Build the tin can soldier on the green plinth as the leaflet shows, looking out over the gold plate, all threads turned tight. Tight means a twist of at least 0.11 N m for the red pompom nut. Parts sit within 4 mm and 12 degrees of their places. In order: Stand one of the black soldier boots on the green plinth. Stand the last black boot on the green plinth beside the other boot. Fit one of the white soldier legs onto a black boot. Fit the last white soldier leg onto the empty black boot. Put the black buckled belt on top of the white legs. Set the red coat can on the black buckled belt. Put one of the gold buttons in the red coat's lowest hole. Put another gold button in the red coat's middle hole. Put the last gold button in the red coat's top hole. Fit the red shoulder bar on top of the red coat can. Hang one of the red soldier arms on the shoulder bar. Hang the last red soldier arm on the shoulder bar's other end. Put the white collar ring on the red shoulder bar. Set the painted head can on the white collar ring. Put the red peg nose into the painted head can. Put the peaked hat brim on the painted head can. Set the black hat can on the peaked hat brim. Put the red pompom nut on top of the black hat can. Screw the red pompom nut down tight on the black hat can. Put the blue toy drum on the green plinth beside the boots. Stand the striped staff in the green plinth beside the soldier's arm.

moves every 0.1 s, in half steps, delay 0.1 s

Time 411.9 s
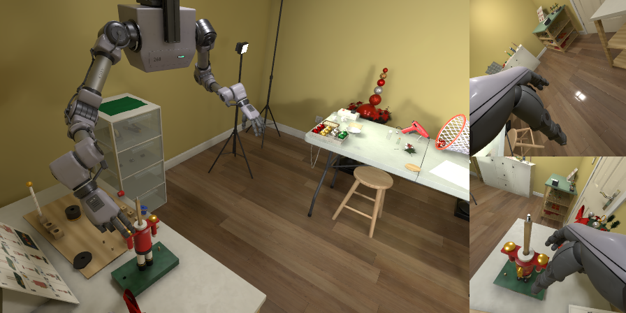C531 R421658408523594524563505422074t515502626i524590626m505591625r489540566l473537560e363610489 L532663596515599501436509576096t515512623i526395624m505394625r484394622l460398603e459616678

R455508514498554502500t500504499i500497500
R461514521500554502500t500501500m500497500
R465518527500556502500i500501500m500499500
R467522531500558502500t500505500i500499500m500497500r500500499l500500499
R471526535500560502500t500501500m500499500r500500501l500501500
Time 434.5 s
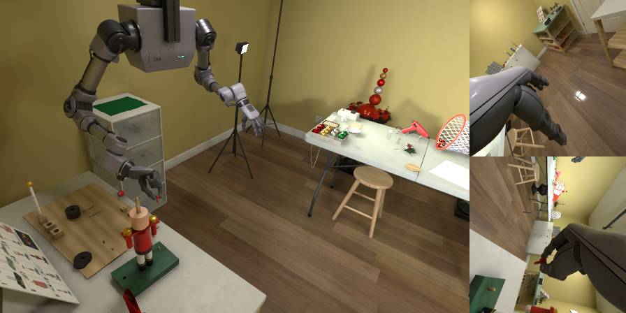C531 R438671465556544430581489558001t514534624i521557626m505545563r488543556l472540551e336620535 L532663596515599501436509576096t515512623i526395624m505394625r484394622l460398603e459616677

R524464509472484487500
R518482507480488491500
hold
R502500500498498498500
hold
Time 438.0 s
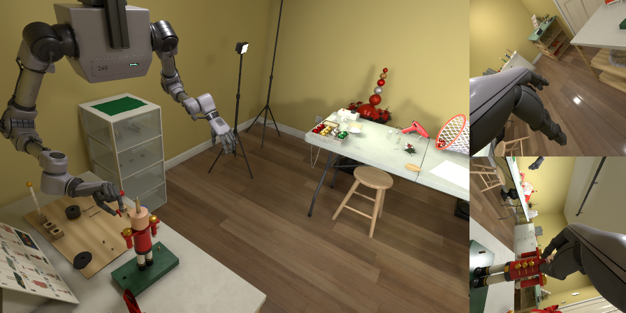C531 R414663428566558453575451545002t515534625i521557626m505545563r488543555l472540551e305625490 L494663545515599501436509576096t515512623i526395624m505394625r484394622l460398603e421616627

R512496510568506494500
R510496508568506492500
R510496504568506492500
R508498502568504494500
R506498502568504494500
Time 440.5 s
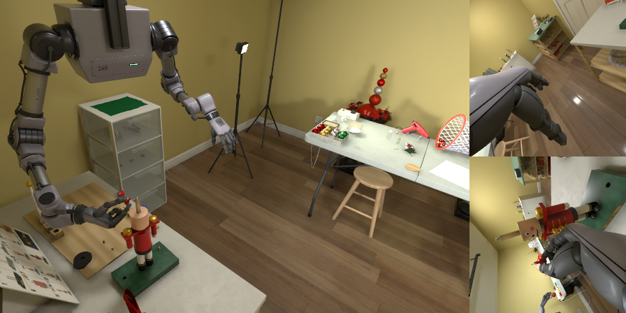C531 R419661432576449541564568466002t515534625i521557626m505545563r488543555l472540551e320629477 L494663545515599501436509576096t515512623i526395624m505394625r484394622l460398603e421616627

R500502498568494504500
R500500498568494506500
R500498496568494506500
R500498498570492506500
R502498498568492506500
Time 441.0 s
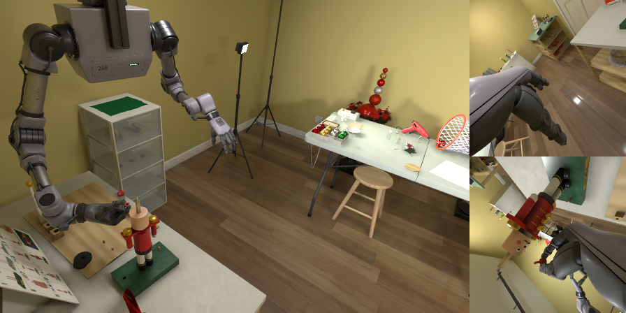C531 R419660430577437503561576523002t515534625i521557626m505545563r488543555l472540551e320629478 L494663545515599501436509576096t515512623i526395624m505394625r484394622l460398603e421616627

R502496496568492506500
R502496496566490506500
R504496496566488508500
R506496496560490508500
R508496494550492506500
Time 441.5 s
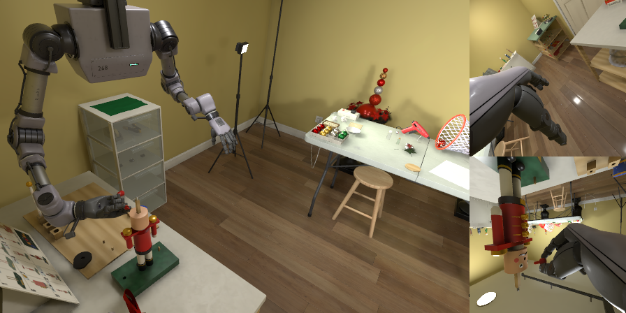C531 R420660428583450474552549570002t515534625i521557626m505545563r488543555l472540551e319629477 L494663545515599501436509576096t515512623i526395624m505394625r484394622l460398603e421616627

R514496490532494503500
R516498489518496503500
R512500492
R504500496502500500500
hold
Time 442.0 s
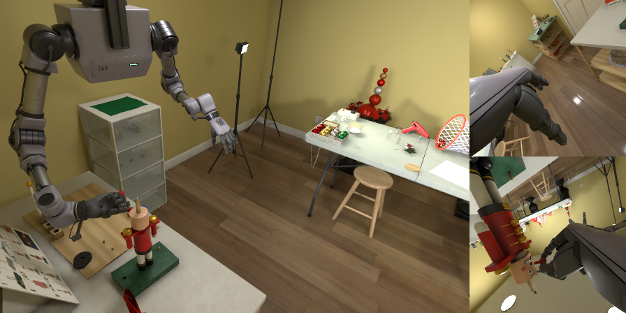C531 R423660425585459467548534581002t515534625i521557626m505545563r488543555l472540551e322629475 L494663545515599501436509576096t515512623i526395624m505394625r484394622l460398603e421616627

hold
hold
R504498498
R508496496502502502500
R508496494
R506500496
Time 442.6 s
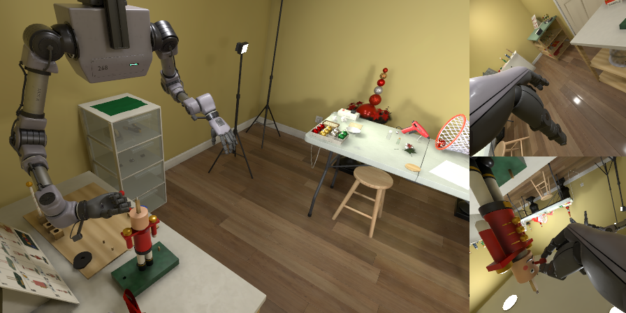C531 R425659424585460465549533581002t515534625i521557626m505545563r488543555l472540551e322629475 L494663545515599501436509576096t515512623i526395624m505394625r484394622l460398603e421616627

R506502494
R506500494
R506500494
R506502494
hold
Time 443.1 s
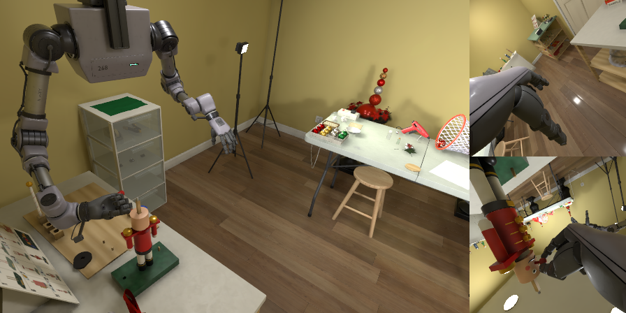C531 R426659423585460465549533581002t515534625i521557626m505545563r488543555l472540551e325630474 L494663545515599501436509576096t515512623i526395624m505394625r484394622l460398603e421616627

R502500498
hold
hold
R502500498
R504500496i499491497r500500501
R504500496t501508498i499492497l500500501
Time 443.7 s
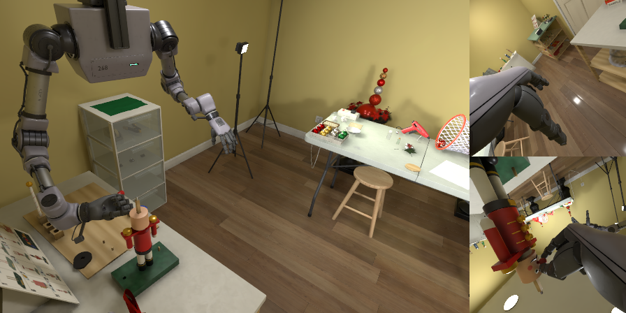C531 R427659422585460465549533581002t515534625i521557626m505545563r488543556l472540551e326630474 L494663545515599501436509576096t515512623i526395624m505394625r484394622l460398603e421616627

R504500496m500500501r500499501
R504500496r500499501
Rt502508498i499493497m500500502l500500501
R502500498r500500501
hold
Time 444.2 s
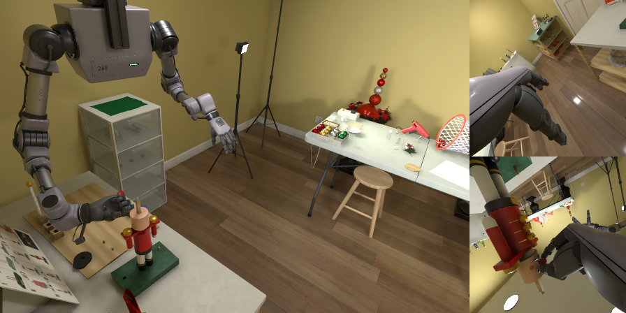C531 R428659421585460466549533581002t514534625i521557626m505544564r488542557l472540552e326630473 L494663545515599501436509576096t515512623i526395624m505394625r484394622l460398603e421616627

Rt502507498r500500501l500499501
Rm500500501
hold
hold
Rt501504499i500497499
Rt500501500i500500501m500500499
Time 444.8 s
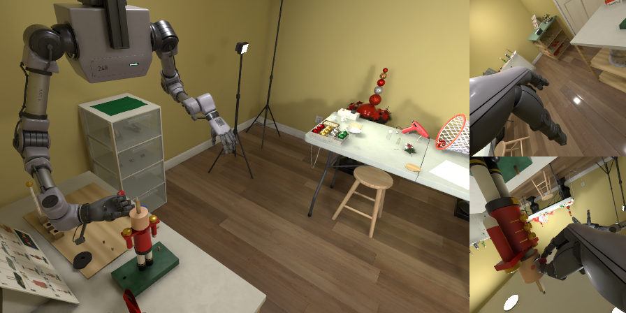C531 R428659421585460465549533581002t515534625i521557626m505545566r488542558l473539553e327630473 L494663545515599501436509576096t515512623i526395624m505394625r484394622l460398603e421616627

Rt500499500i500501500
hold
Rt500499500i500500499
Rt500499500i500501500
Rt500495500i500505500m500500501
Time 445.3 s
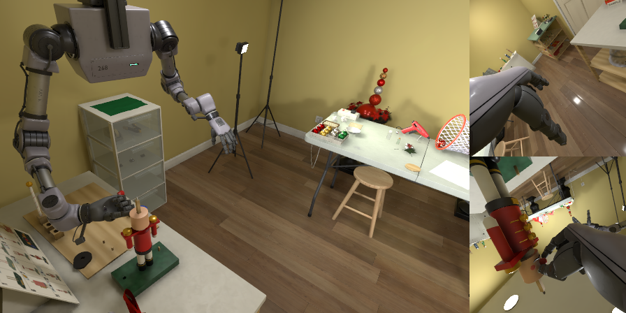C531 R428659421585460465549533581005t514532625i521559626m505545565r488542558l473539553e327630473 L494663545515599501436509576096t515512623i526395624m505394625r484394622l460398603e421616627

Rt501493500i501507500m500499505r500499504l500499503
Rt501495500m500500506r500499505l500499504
Rt500499500m500500506r500499505l500499505
Rm500500504r500499504
Rt500501500l500500502
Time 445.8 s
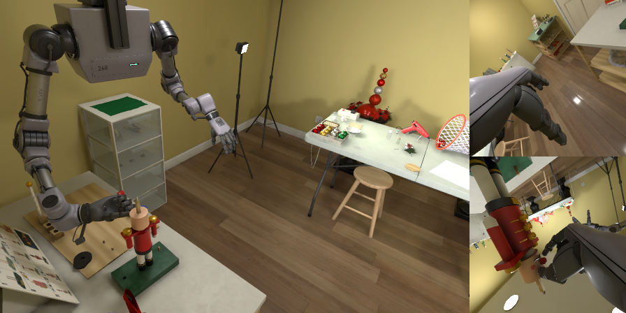C531 R428659421585460465549533581013t515527625i522566626m505544573r489541564l473538558e327630473 L494663545515599501436509576096t515512623i526395624m505394625r484394622l460398603e421616627

R492502504m500500502l500500501
R480504511r500500501
R465506519
R459506521
R467504517
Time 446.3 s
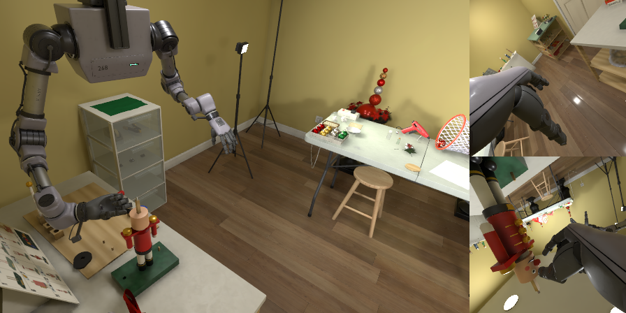C531 R423660424585460465549533581013t515527625i522566626m505544574r489540566l473538559e323629474 L494663545515599501436509576096t515512623i526395624m505394625r484394622l460398603e421616627

R486502508
hold
hold
hold
Rt500499500i500502501
Rt500491501i501512502m500500511
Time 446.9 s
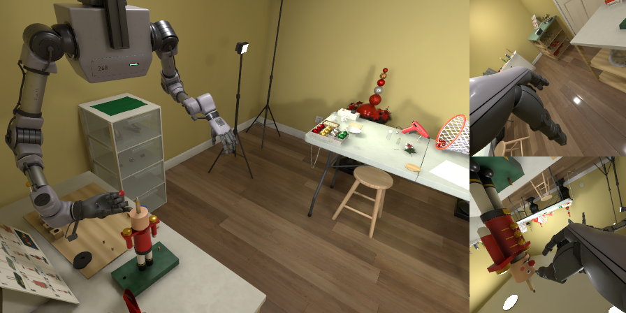C531 R420661426585460465549533581013t515527625i522566626m505544574r489540566l473538559e319629476 L494663545515599501436509576096t515512623i526395624m505394625r484394622l460398603e421616627

Rt500477502i502525502m500509532
Rt500467499i503530499m500538546
Rt500471497i503526496m500559536
Rm500544516
Rm500526502
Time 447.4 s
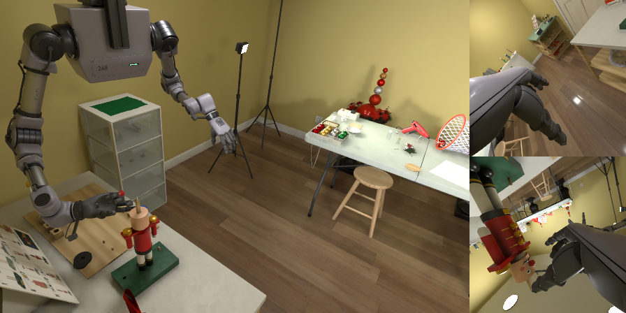C531 R420661426585460465549533581079t515495625i525599626m505579624r489540566l473538559e319629476 L494663545515599501436509576096t515512623i526395624m505394625r484394622l460398603e421616627

Rm500511499
hold
Rm500502500
Rt500505501i500499500m500499500
R498498500492500500500t500509501i500496501m500495500
